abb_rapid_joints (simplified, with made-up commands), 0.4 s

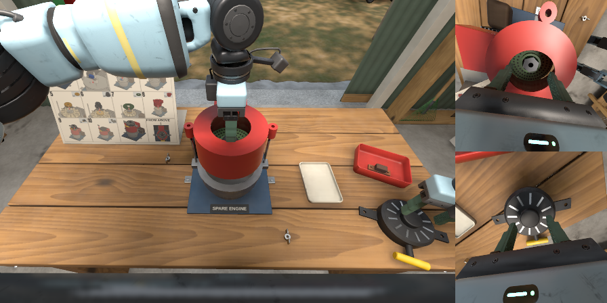R joints 100 91 -93 118 -98 75 -131, 355 -474 76, -1 -1 -100, -35 -94 1, 60. L joints 124 11 -89 86 99 -93 -15, 492 -6 240, -1 0 -100, -100 0 1, 71. Torso joints 424. Base. Head 0 52. Camera 180 0 545, 62 0 -79, 0 -100 0
T_ROB_R: MoveAbsJ [100.0,90.9,-92.5,117.8,-98.1,75.3,-131.4], v10, fine, tool0;
T_ROB_R: g_MoveTo 59.9;
T_ROB_L: MoveAbsJ [123.6,10.6,-89.1,85.9,98.7,-93.0,-14.5], v10, fine, tool0;
T_ROB_L: g_MoveTo 71.5;
Set_torso [423.6];
Set_base [0.0,0.0,0.0];
Set_head [0.1,51.9];

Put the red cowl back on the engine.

T_ROB_L: MoveAbsJ [123.1,10.7,-89.3,86.2,98.2,-92.6,-14.4], v10, fine, tool0;
T_ROB_L: g_MoveTo 77.8;
Set_base [0.0,0.1,0.0];
